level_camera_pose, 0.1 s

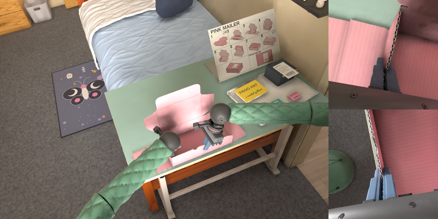R 79 1075 694, -30 95 -13, -38 1 93, 3. L -105 1108 708, -16 90 40, 93 0 37, 3. Base. Camera 1129, -8 75 65, 99 10 0
R520769424470595487462501593003 L474777427484590540593500537003 B500500500

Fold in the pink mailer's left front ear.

R520769424470595488461500592000 L474779427485591537593500538005
